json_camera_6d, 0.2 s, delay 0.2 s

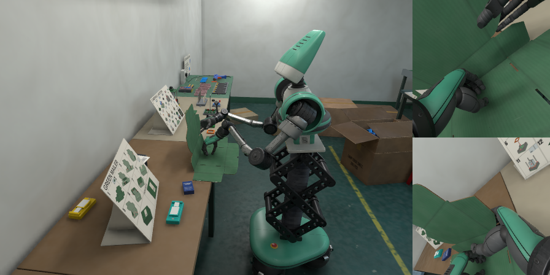R -28 -57 1800, -24 55 -80, -93 11 35, 56, tips 15 11 125, 21 81 125, 4 82 125, -12 83 122, -28 84 109. L 23 94 1741, -2 91 42, 99 8 -12, 17, tips 15 -32 124, 21 -66 126, 4 -62 125, -12 -62 122, -28 -64 109. Base. Camera 824, 0 -91 -41
{"right": {"position": [-0.028, -0.057, 1.800], "rotation": [-0.281, -0.829, -0.483, -0.930, 0.111, 0.351], "gripper": 0.056, "thumb": [0.015, 0.011, 0.125], "index": [0.021, 0.081, 0.125], "middle": [0.004, 0.082, 0.125], "ring": [-0.012, 0.083, 0.122], "little": [-0.028, 0.084, 0.109]}, "left": {"position": [0.023, 0.094, 1.741], "rotation": [0.146, -0.414, 0.898, 0.989, 0.078, -0.124], "gripper": 0.017, "thumb": [0.015, -0.032, 0.124], "index": [0.021, -0.066, 0.126], "middle": [0.004, -0.062, 0.125], "ring": [-0.012, -0.062, 0.122], "little": [-0.028, -0.064, 0.109]}, "base": [0.000, 0.000, 0.000]}

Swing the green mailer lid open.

{"right": {"position": [0.035, -0.042, 1.799], "rotation": [0.126, -0.762, -0.636, -0.965, -0.242, 0.099], "gripper": 0.055, "thumb": [0.015, 0.011, 0.124], "index": [0.021, 0.081, 0.125], "middle": [0.004, 0.082, 0.126], "ring": [-0.012, 0.083, 0.122], "little": [-0.028, 0.085, 0.109]}, "left": {"position": [0.031, 0.100, 1.741], "rotation": [0.138, -0.409, 0.902, 0.914, 0.404, 0.044], "gripper": 0.018, "thumb": [0.016, -0.029, 0.125], "index": [0.022, -0.062, 0.125], "middle": [0.004, -0.061, 0.125], "ring": [-0.012, -0.062, 0.122], "little": [-0.028, -0.064, 0.109]}, "base": [0.000, 0.000, 0.000]}
